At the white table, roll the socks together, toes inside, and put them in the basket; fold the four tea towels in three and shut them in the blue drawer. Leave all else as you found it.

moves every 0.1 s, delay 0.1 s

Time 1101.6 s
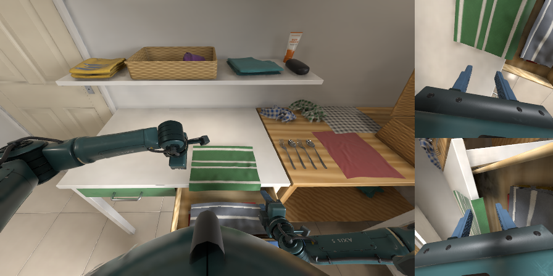C543 R553645316499551586500586449050e616576263 L476612337500593538501538407050e403562296 E500543

hold
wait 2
L503501499499501499500
L506503497498504498500
L510505494497507497500
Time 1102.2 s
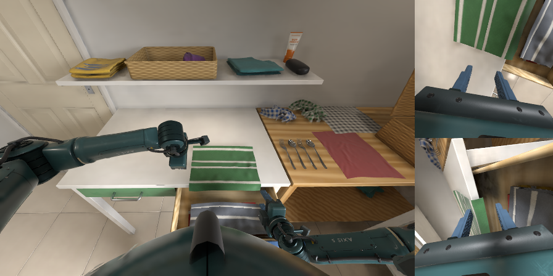C543 R553645316499551586500586449050e616576263 L476612337500593537501537407050e403562296 E500543

L514507492497510496500
L519508489496513494500e500500500
L522509486495515493500e499500500
Re499499503 L525509484495517491500e499502499
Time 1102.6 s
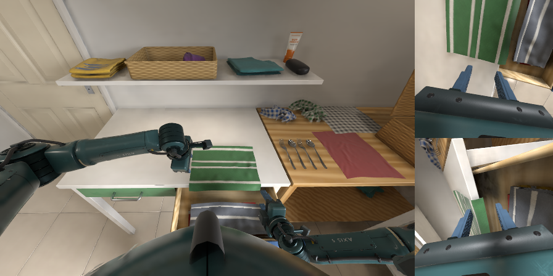C543 R553645316499551586500586449050e616575263 L482615333511594532490533406050e403563296 E500543

L530508482496519489500e499506497
L533506480496521486500e499505497
L535504477497522484500e498505497
L536501476498522482500e498505497
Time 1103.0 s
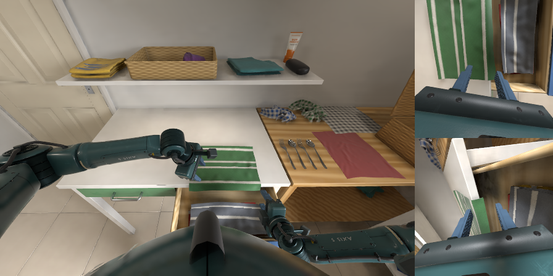C543 R553645316499551586500586449050e616575264 L494618326533592520469530410050e403565295 E500543

L537496475499521479500e498505497
L537492477501519477500e498505496
L536487479504517475500e499506496
L535482482506514473500e497507495
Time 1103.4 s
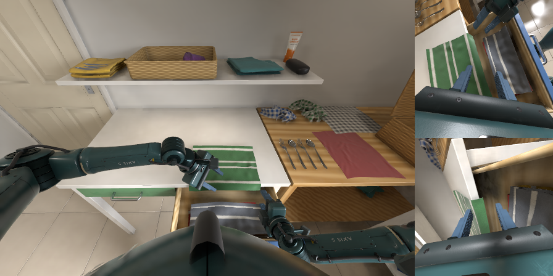C543 R553645316499551586500586449050e616575264 L509617316562579505454541421050e403567294 E500543

L532478486508511472500e498508495
L528474493510506472500e499507496
L523473499511501473500e499507496
L518472505512496474500e500507496
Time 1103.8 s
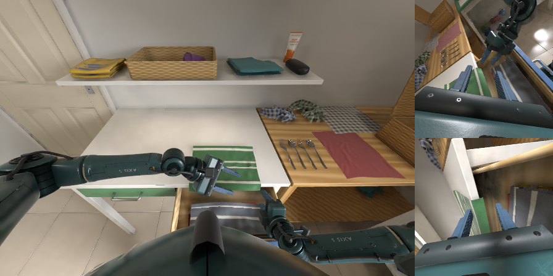C543 R553645316499551586500586449050e616575264 L523608310587549500463566435050e402569292 E500543

L513472510511491476500e501507496
L508474515510487478500e502507497
L503478517508483481500e503507498
L497485522506478485500e504507499
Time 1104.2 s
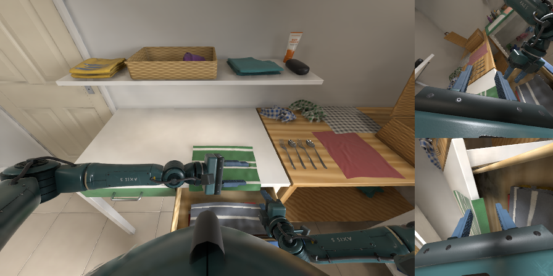C543 R553645316499551586500586449050e616575264 L529597313598515515496583444050e403572291 E500543

L493491521503477488500e505506500
L488499521500476492500e506506500
L484506519497475497500e507505501
L481515516494474501500e508504502
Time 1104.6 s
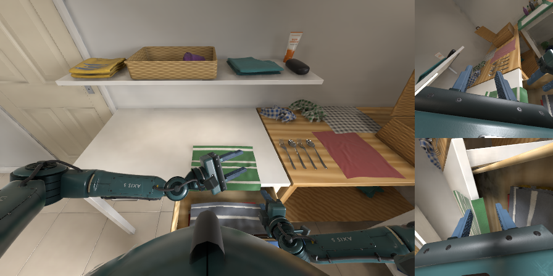C543 R553645316499551586500586449050e616575264 L526593322589497546527584452050e405575291 E500543

L478522513493475505500e509504503
L475528508492476509500e508504502
L472532503491478512500e508504502
L470533498491480514500e508503502
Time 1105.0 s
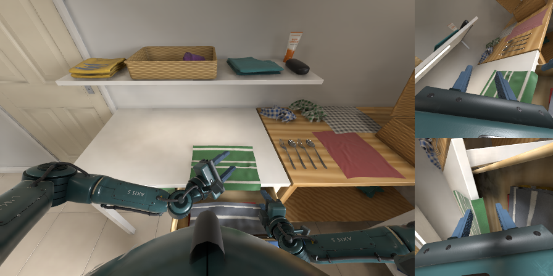C543 R553645316499551586500586449050e616575264 L517601328567508574538582457050e408576292 E500543

L468534494491481517500e508503502
L468532490491483518500e508503502
L468530487492486519500e508502502
L469526486492488519500e507502502
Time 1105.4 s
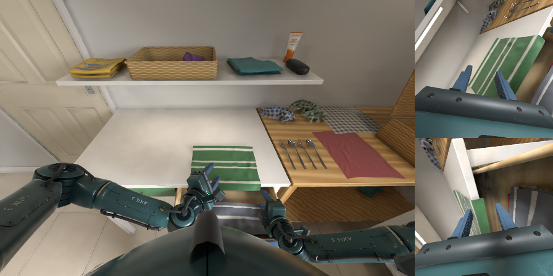C543 R553645316499551586500586449050e616575264 L504615325540531586531584455050e411578292 E500543

L471522485492490519500e506502502
L473519485493491518500e506502502
L475515485494493516500e505502501
L479511487495494513500e504501501
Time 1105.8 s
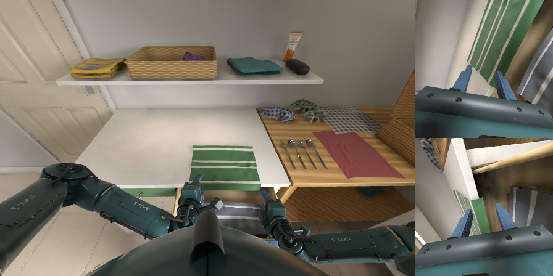C543 R553645316499551586500586449050e616575264 L492625319516548586514585450050e413578293 E500543

L483508489496496511500
L487506491497497509500
L490504494498498507500
L494502497499499504500
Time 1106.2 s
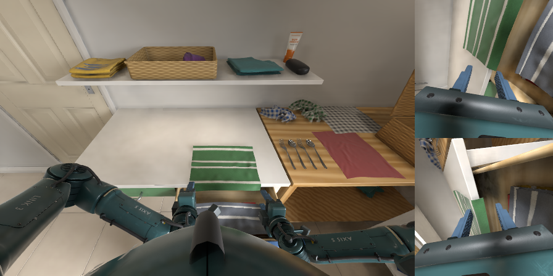C543 R553645316499551586500586449050e616575264 L484629314502555584503583445050e414579293 E500543

hold
hold
hold
L500503500
L500507500501499500500
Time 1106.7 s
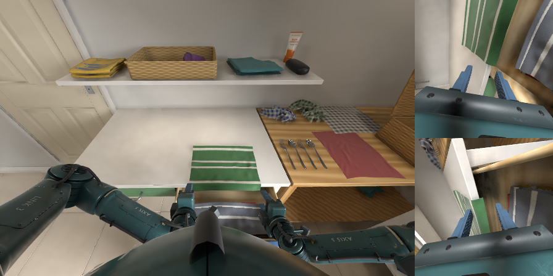C543 R553645316499551586500586449050e616575264 L483629313499556583500583444050e414579293 E500543

L500513500503499500500
L500518501504500500500e507507498
L500521501504500500500
L500522502503500500500
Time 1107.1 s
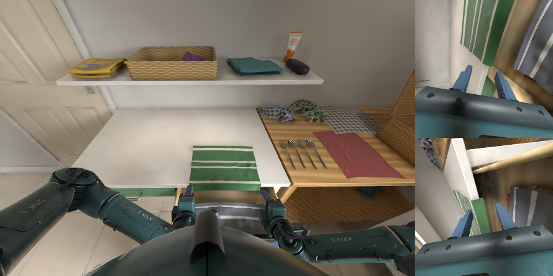C543 R553645316499551586500586449050e616575264 L483634313499553585501585447050e416582292 E500543

L500522503502500500500
L500521504
L500515504
L500509503
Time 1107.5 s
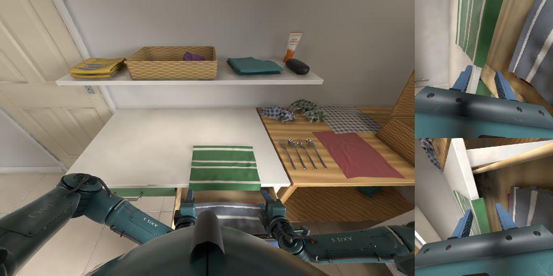C543 R553645316499551586500586449050e616575264 L483643315498550587501587450050e418585290 E500543

L500505501
hold
L500500500
hold
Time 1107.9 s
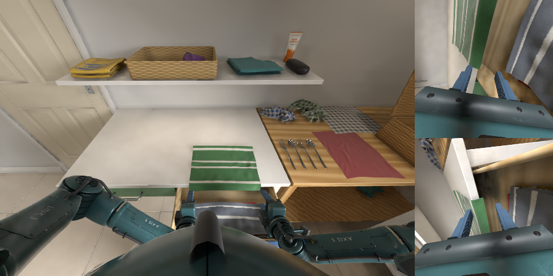C543 R553645316499551586500586449050e616575264 L483646315499550587501587450050e418586289 E500543

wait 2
R500500502 L500500502
R500501504 L500500505
R499501509 L500500509
R499501512 L500500512
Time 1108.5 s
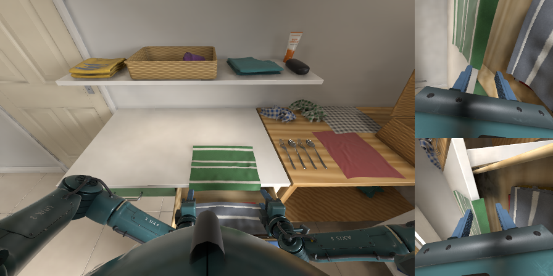C543 R553645317499551586500586449050e616575264 L483646317499550587501587450050e418586290 E500543

R499501515501500499500 L500501515e501493505
R499502516 L500501516e501493506
R498502517 L501501517
R499502516 L500501516
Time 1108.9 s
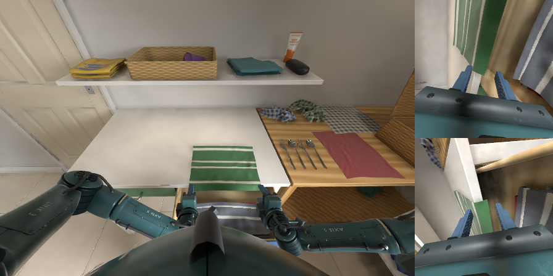C543 R552646324499550587501587450050e614575266 L483646323499550587501587450050e418584291 E500543

R499501515 L500500515
R499501513 L500500514
R499501510 L500500511
R500501506 L500500507
